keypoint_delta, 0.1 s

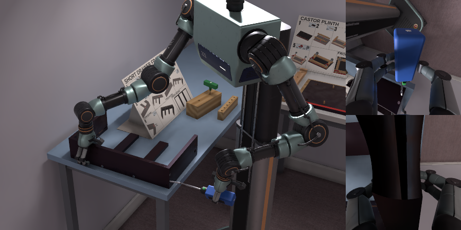R -347 1262 1761, 1 100 0, -45 0 -90, 36, tips 0 -27 129, 12 26 131, -12 26 131. L 174 1227 1500, -5 91 41, -41 36 -84, 35, tips 0 29 146, 12 -23 144, -12 -23 144. Base. Camera 1270, 0 51 86, 100 0 0

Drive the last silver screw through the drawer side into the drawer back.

R507520503503499502503501502t500500500i500501500m500501500 L495501500507495512495506488t500460482i500533484m500532484 B500500500
